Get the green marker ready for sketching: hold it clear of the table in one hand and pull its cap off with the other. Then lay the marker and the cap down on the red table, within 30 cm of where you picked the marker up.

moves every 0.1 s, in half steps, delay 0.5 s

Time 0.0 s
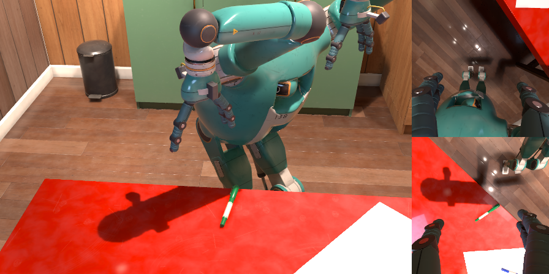C534 R495638455500600499578500563126t500425646i512574647m488574647e553594498 L587624518500600500423500437126t500575645i512426647m488426647e635588570

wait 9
Rt500501500i500499500m500499500
R502504498500492500500t500509500i500491500m500491500 L496502496496498500500
R504510496500484500500t500512500i500488500m500488500 L493506493490494501500
R504516496500474500500t500511500i500489500m500489500 L487512489484490501500
R505520494500462500500t500508499i500490499m500490499 L483516485480486502500
R507526489500454500500t500507500i500489500m500489500 L478518482476484504500
R509530487500450500500t500506500i500489500m500489500 L476520480472482506500e515504507
R511530487500448500500t500506500i500488500m500488500 L476522478470482506500e518512500
R511528487500446500500t500507500i500489497m500489497e504502500 L476524478470482506500e514510501
R509528487500448500500t500508500i500489493m500489493e507514493 L476522478471482508500e512510499
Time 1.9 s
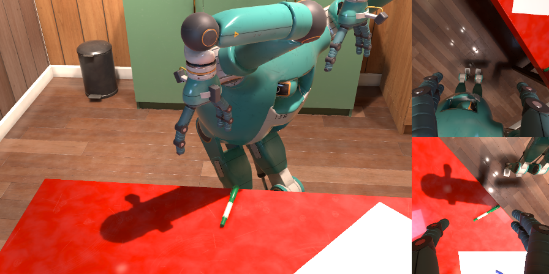C534 R495640454500600500569500572109t500436646i512562647m488562647e553594499 L586626516500600493426495433126t500575645i512426647m488426647e635588571

R509530487500448500500t500508500i500488487m500488487e506510496 L476522478471482510500e513516493
R509530487500446500500t500508497i500488486m500488486 L476522478471482512500e507512493
R509528489500446500500t500509494i500489490m500489490 L476522480471484512500e502504498
R509530489500448500500t500509490i500490495m500490495 L476524480471484512500
R509530487500448500500t500511488i500490499m500490499e502506496 L476522478471484512500
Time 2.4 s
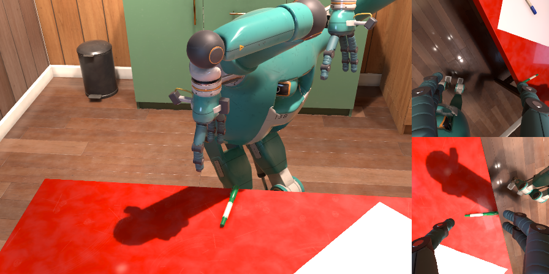C534 R498647451500600500528500596083t500446646i512546646m488546646e553593500 L579631510499595467438474426126t500575645i512426647m488426647e639589573

R509530487500448500500t500511489i500495500m500495500e507516489 L476524476471484514500
R509530489500446500500t500509493i500496500m500496500e505512494 L474524478471486516500
R509530489500446500500t500507497 L476524478473488516500
R507530491500448500500t500506499 L476524478471488516500
R507528489500448498500t500505500 L476524478471488516500
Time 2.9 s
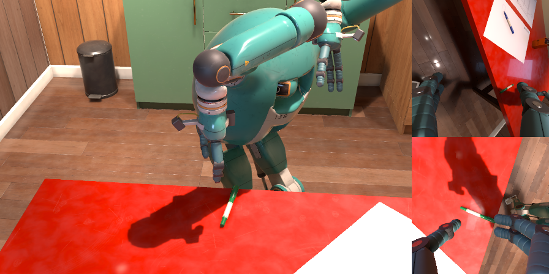C534 R500656448500600500478500597052t500459640i512528631m488528631e553594499 L573637503497581442455447428126t500575645i512426647m488426647e640591572

R507530489500446498500t500505500 L476524478471488518500
R507532491498446500500t500508498i500496498m500496498 L474524476471490518500
R505532494498450500500t500502499i500498499m500498499 L476524476471490518500e475532460
R505526494500460500500t500506497i500494498m500494498 L478520480475492518500
R503522494500474500500t500498501i500502501m500502501e501510492 L481516484479494516500
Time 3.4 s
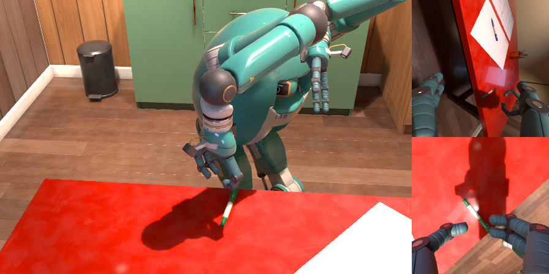C534 R503664445499600500433499574032t500473629i512522631m488522631e554596498 L566643496496562421473424441126t500575645i512426647m488426647e637593567

R502518496500486500500e511520491 L489514487485496511500
R502510498e511518493 L493508491489498507500
R502504500e506508498
Re502502500
hold
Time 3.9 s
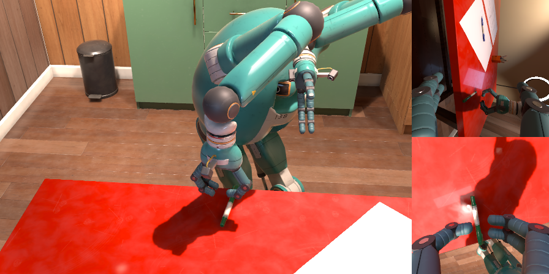C534 R504672442500600500406500535022t500480628i512519629m488519629e551594497 L559649490495538408492408462126t500575645i512426647m488426647e631602557

L500500500
hold
hold
hold
hold
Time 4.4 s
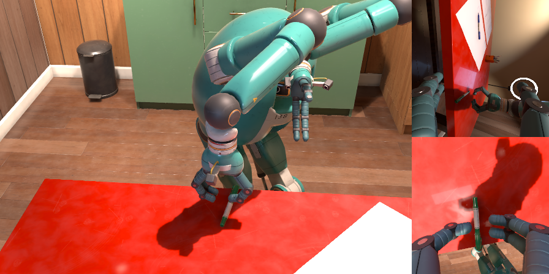C534 R505675442500600500404500529026t500478629i512521630m488521630e553598495 L557651487495530405498405470126t500575645i512426647m488426647e629606553

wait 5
R504512500 Lt500496500i500504500m500504500
R508526497 Lt500488500i500512500m500512500
R510534497 Lt500488500i500512500m500512500
R510534497 Lt500490500i500511500m500511500
R506532500 Lt500493500i500511500m500511500
R500528500t500505500i500496500m500496500 Lt500494500i500511500m500511500
R500522500t500506500i500495500m500495500 Lt500494500i500511500m500511500
R500516500 Lt500494499i500511499m500511499
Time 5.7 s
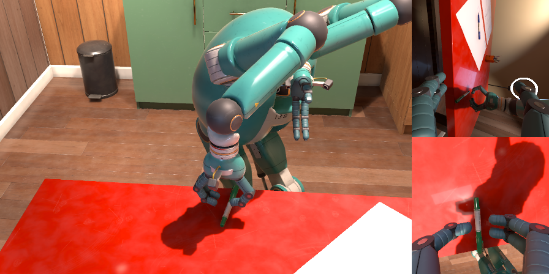C534 R506679441500600500404500529026t500478629i512521630m488521630e553599494 L557651487495530405498405470117t500568646i512434647m488434647e629606553

R500508500t500503500i500495500m500495500 Lt500493500i500511495m500511495
R500504500t500502500i500495500m500495500 Lt500492499i500512490m500512490
Lt500491500i500513485m500513485
R500504500t500503500i500495500m500495500 Lt500491496i500511488m500511488
Ri500496500m500496500 Lt500491493i500511493m500511493
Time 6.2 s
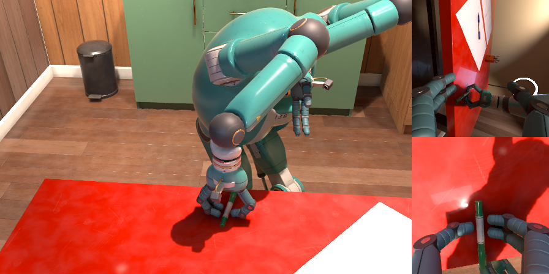C534 R507686441500600500404500529019t500482629i512518630m488518630e554602492 L557651487495530405498405470090t500556646i512450647m488450647e629606553

Rt500498501i500496501m500496501 Lt500491490i500505498m500505498
Rt500500499i500500499m500500499 Lt500488487i500505499m500505499
Rt500503498i500499499m500498499 Lt500489490
Rt500506497i500497498m500497498 Lt500491494i500503500m500503500
Lt500494498
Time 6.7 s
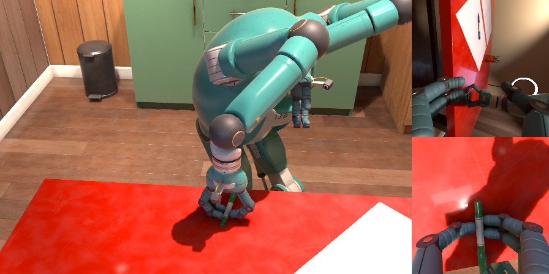C534 R507687441500600500404500529010t500485629i512512630m488512630e554603492 L557651488495530405498405470058t500544644i512469632m488469632e629606553

Rt500506498i500495499m500496499 Lt500505504i500502500m500502500
Lt500498500i500501500m500501500
R502500500t500511494i500491496m500491496 L500500496
R502496498t500518488i500484491m500484491 L497502486
R504486498500506500500t500522483i500481487m500481487 L492506475
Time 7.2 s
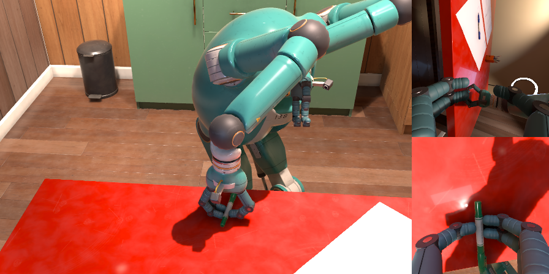C534 R507687441500600500404500529008t500486628i512511630m488511630e554603492 L557651487495530405498405470036t500528629i512475631m488475631e629606553

R504474498500514500500 L487506463t500499500
R508468495498526500500t500521484i500480487m500480487 L484508453e479512486
R509464493498542500500t500521485 L481510445e475514484
R513464493498550498500 L479510442e470518482
R517466493498554498500 L479510442e470520482
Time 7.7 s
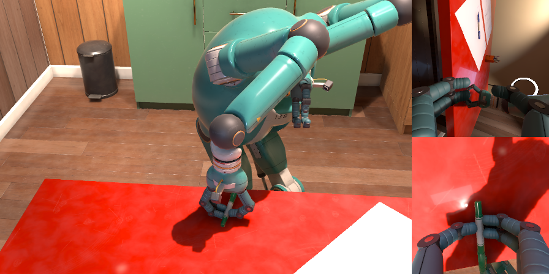C534 R507686441500600500405500530005t500488628i512510630m488510630e554603492 L556651485495530405498405470033t500526629i512476631m488476631e628607553

R519466490498554500500 L479508442e471518484
R519466488498554500500e509498509 L484508449
R515476491498542498500 L492506473
R508488495500518498500 L498500494
hold
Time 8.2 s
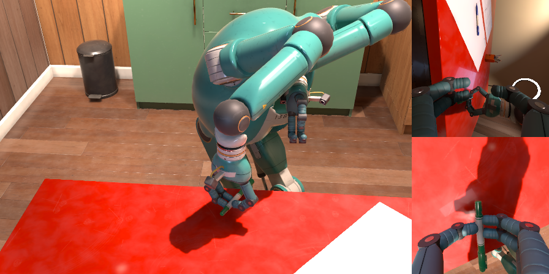C534 R510677440500600498421501561004t500489628i512510630m488510630e557602495 L552654471495530405498405470032t500525630i512476631m488476631e622611548

R500500500500500500500
hold
R500498500500502500500 L500500498
R502496500500506500500 L499504492
R504494498500512500500 L497508484
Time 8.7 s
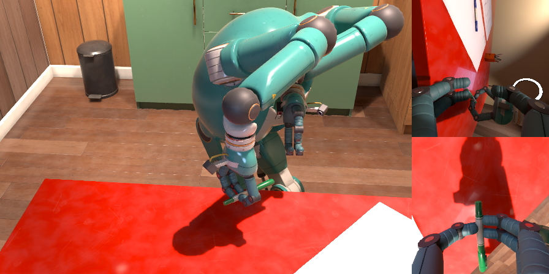C534 R514671438500600497446503584004t500489628i512510630m488510630e559603497 L549655463495530405498405470032t500525630i512476631m488476631e617614546

R508490495498520500500 L496510476
R511486493498526498500 L493510468
R513482493500530498500 L489510463
R515484493500530498500 L487508461
R515486491498532498500 L485504461
R517486491498532498500 L483502461
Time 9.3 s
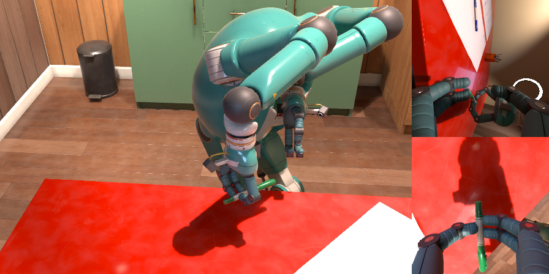C534 R514670437500600497450503587004t500489628i512510630m488510630e560603497 L549656461495530405498405470032t500525630i512476631m488476631e616615545

R517488491498532498500 L483502461
R517490491500530498500 L485502463e465508495
R515492491500526498500 L487502467e472510496
R511494493498520500500t500521486i500480486m500479486 L490500475e480514496
R510496497500512500500 L493502485e488508499
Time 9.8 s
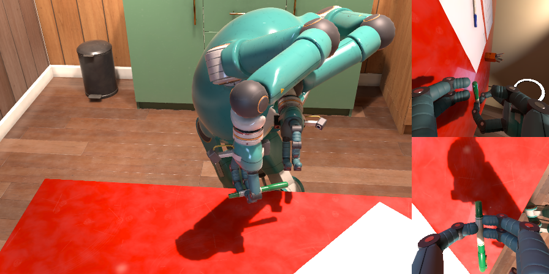C534 R518666435500600495477505597004t500489628i512510630m488510630e562605498 L546658451495530405498405470032t500525630i512476631m488476631e610620542

R506496498500506498500 L497500492
hold
hold
L500500500
hold
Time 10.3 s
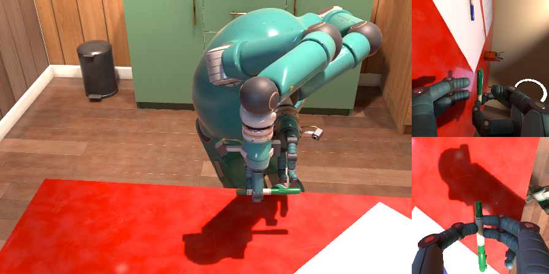C534 R522663433500600494503506600004t500489628i512510630m488510630e564607498 L542658441495530405498405470032t500525630i512476631m488476631e602624541

L500502494
L497504484
L496508474
L497510468
L495512468
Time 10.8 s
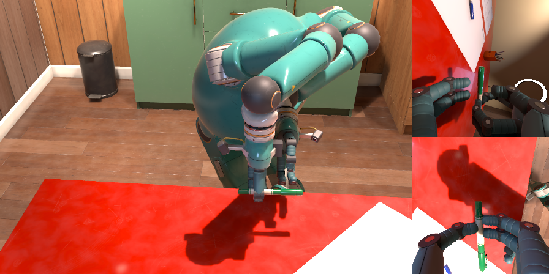C534 R523663433501600494505506600004t500489628i512510630m488510630e564607498 L541658440495530405498405470032t500525630i512476631m488476631e601624541

L498510470t500493497i500506498m500506498
L500508476t500497500i500503500m500503500
L499504484t500496500i500505500m500505500
L499502492t500498501i500504501m500504501
Li500505500m500505500
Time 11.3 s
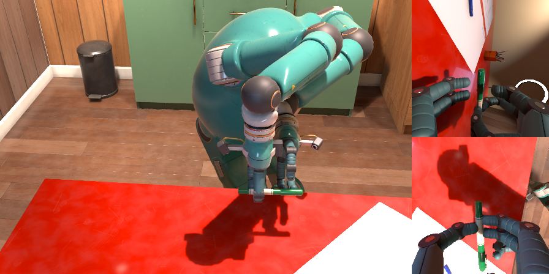C534 R523663433501600494505506600004t500489628i512510630m488510630e564607498 L541660434495530405498405470032t500525630i512476631m488476631e597628540

Ri500479485m500479484 Lt500497500i500505500m500505500
Lt500496500i500505500m500505500
Li500505500m500505500
Lt500496500i500505500m500505500
Lt500496500i500505500m500505500
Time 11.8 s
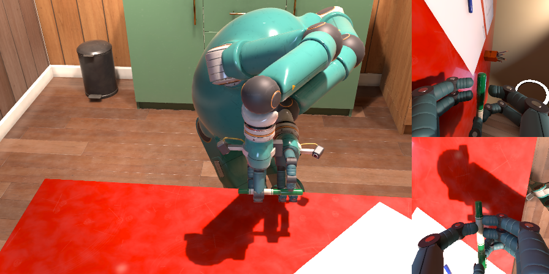C534 R523663433501600494505506600004t500489628i512510630m488510630e564607498 L540662429495530405498405470021t500520629i512482631m488482631e592632540

Lt500498499i500502499m500502499
Lt500489492i500509494m500509494
L502500500t500481485i500516489m500516489
R496500500500500502500 L506500500t500478482i500519486m500519486
R492500501 L510500499500498500500t500479485i500518488m500518488
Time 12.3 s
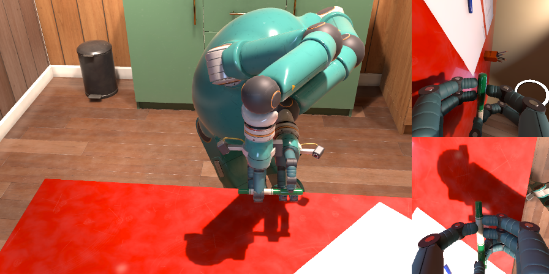C534 R523663433501600494505506600004t500488628i512510630m488510630e564607498 L540662429495530405498405470011t500516630i512488631m488488631e593632540

R488500501 L516500499t500478485i500519488m500520488
R484500501500502500500 L524498498
R482500501 L530498496
R490500501t500520486 L518502499i500520488m500520487
R488498499 L518500499
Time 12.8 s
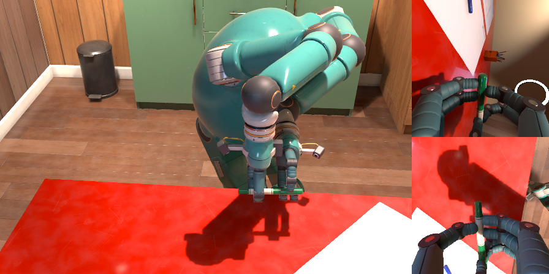C534 R523663433500600494505506600004t500488628i512509630m488510630e564607498 L541662429495530405498405470007t500514627i512490629m488490629e593632540

R488498499 L518500500
R488500501 L518500499
R490500501 L516500499
R492500501 L512500499
L508500499
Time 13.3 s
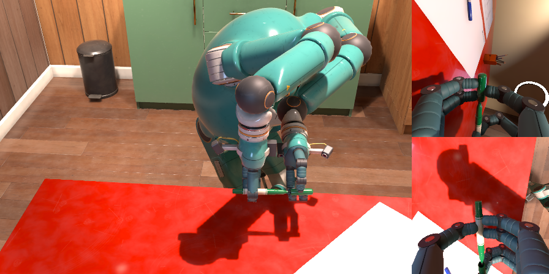C534 R520663433500600494506506600004t500488628i512509630m488510630e563607497 L546662429496530405498405470006t500513628i512490630m488490630e597631539

hold
hold
R490502501 L500502502501504492500
R476502500 L500504506505506484500
R460504499 L501506508510510471500e492472505
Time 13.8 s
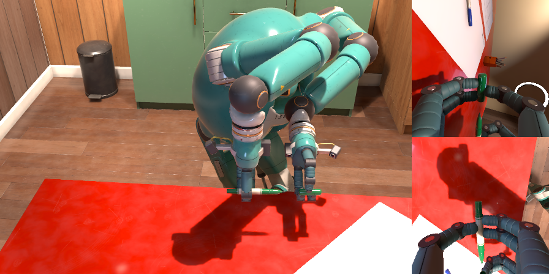C534 R517663433500600494506506600004t500488628i512509630m488510630e561606496 L550662429496530405498405470006t500513628i512490630m488490630e601631539

R448508500502500500500e485496489 L501510510513514461500e489464507
R436512499e460490473 L503512512516520452500
R428514498502498500500e453494470 L503516512518524450500
R426514500502498500500e453500468 L503516512518526448500
R426512500502500502500e453500470 L503514510518528448500
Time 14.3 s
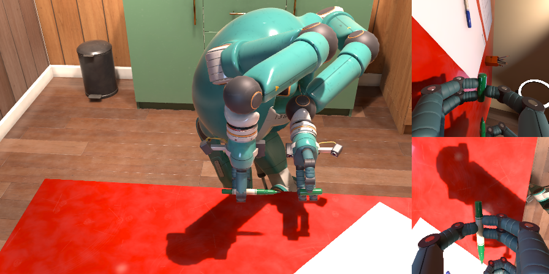C534 R513663433500600494506506600004t500488628i512509630m488510630e560606495 L551663430495533406489406468006t500513628i512490630m488490630e602629540

R428516500502500502500 L503516510518530450500t500479485i500520486m500520486
R430520500502500500500 L501520508518532450500
R428520500502500500500 L501518508518536450500
R428522500 L501520508518538454500
R430524500502500502500 L502520506518538456500
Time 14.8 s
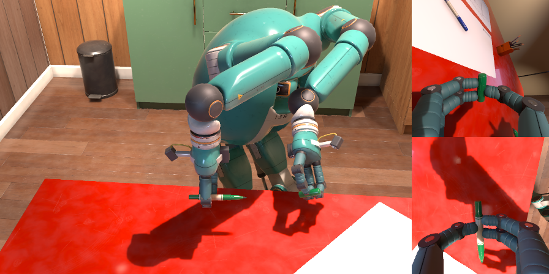C534 R495666433501600496505504600004t500488629i512509630m488509630e549605487 L551667433495550413442428462006t500513628i512490630m488490630e598622541

R432526500 L500520504518540456500
R432530500502498500500 L500520502518542456500
R434534499 L502520504517540460500
R444534501 L502518504510526477500
R456532502 L502516502503510492500
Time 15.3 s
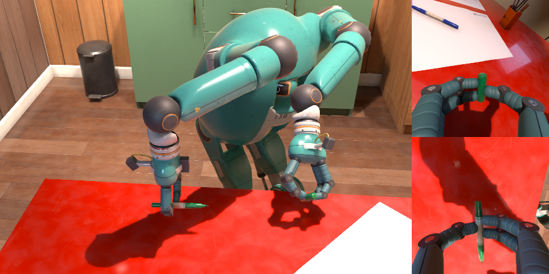C534 R475672433500600498505502600004t500488629i512509630m488509630e535606479 L552672435495566425408468478006t500513628i512490630m488490630e596623541

R472524500 L500512500
R484518499 L500508500
R494516499 L500510500
R498514500 L502512500
R500514500 L500514500
